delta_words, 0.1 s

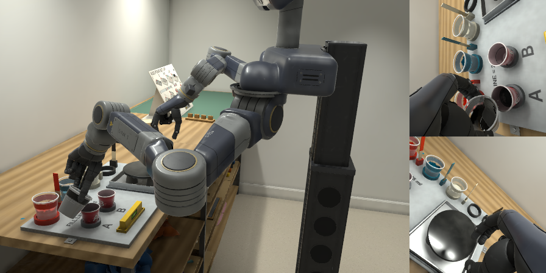R -111 366 1212, 0 100 0, -99 0 12, 33, tips 15 23 125, 24 71 126, 7 70 125, -10 40 66, -21 39 59. L -300 432 887, -30 89 -35, 41 -21 -89, 51, tips 16 -13 124, 22 -79 126, 7 -78 125, -11 -43 56, -22 -42 51. Base. Camera 538, 1 29 96, 100 -4 0

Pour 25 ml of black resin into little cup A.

R right 0 open 1t500500500i500500500m500500500r500500500l500500500 L down 1 near 1 close 15t499488498i499505500m500505499r500500500l501501501 B500500500
